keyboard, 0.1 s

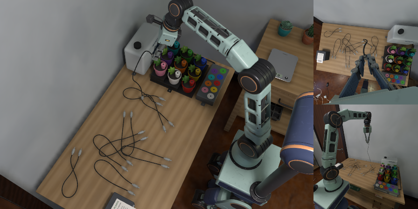R 1 994 812, -31 95 2, 7 0 100, 12. Base. Camera 1511, 0 87 50, 100 0 0

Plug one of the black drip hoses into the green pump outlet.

> x12
